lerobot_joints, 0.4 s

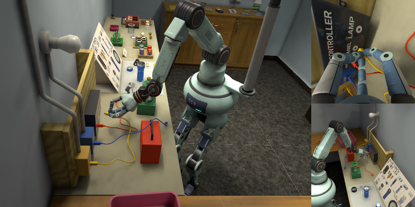R joints 4 36 116 -128 37 -4, 563 -163 103, 58 -52 -62, -26 61 -75, 4, tips 0 -6 142, 11 3 145, -12 2 145. Torso joints 280. Base. Camera 1160 603 874, -62 -52 -59, -69 72 10
{"j1.pos": 4.1, "j2.pos": 36.3, "j3.pos": 115.9, "j4.pos": -127.6, "j5.pos": 36.8, "j6.pos": -3.7, "grip.pos": 3, "thumb_x.pos": 0.0, "thumb_y.pos": -6.4, "thumb_z.pos": 142.3, "index_x.pos": 11.4, "index_y.pos": 2.7, "index_z.pos": 144.6, "middle_x.pos": -11.5, "middle_y.pos": 2.5, "middle_z.pos": 144.6, "t1.pos": 280.4, "forward.pos": 0.0, "left.pos": 0.0, "turn_left.pos": 0.0}

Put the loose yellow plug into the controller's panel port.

{"j1.pos": 6.3, "j2.pos": 35.5, "j3.pos": 117.1, "j4.pos": -141.1, "j5.pos": 35.1, "j6.pos": 2.6, "grip.pos": 1, "thumb_x.pos": 0.0, "thumb_y.pos": 2.1, "thumb_z.pos": 137.4, "index_x.pos": -10.6, "index_y.pos": -5.4, "index_z.pos": 129.6, "middle_x.pos": 10.5, "middle_y.pos": -6.3, "middle_z.pos": 130.6, "t1.pos": 280.4, "forward.pos": 0.2, "left.pos": -0.1, "turn_left.pos": 0.0}
